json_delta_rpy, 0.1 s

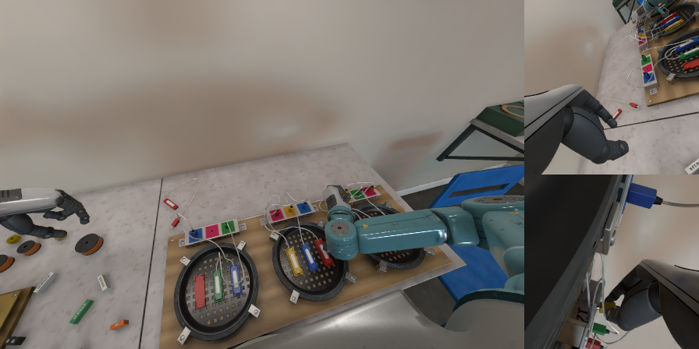R 413 -382 42, 23 -86 -45, 97 18 16, 0, tips 7 44 121, 15 63 127, 7 45 63. L 438 330 169, 0 -1 -100, -50 86 -1, 14, tips 15 -26 124, 15 -67 126, 6 -44 74. Base. Head -16 48. Camera 161 -20 524, 64 -18 -74, -27 -96 0

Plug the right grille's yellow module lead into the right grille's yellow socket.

{"right": {"position": {"x": -0.3, "y": -1.0, "z": -1.0}}}
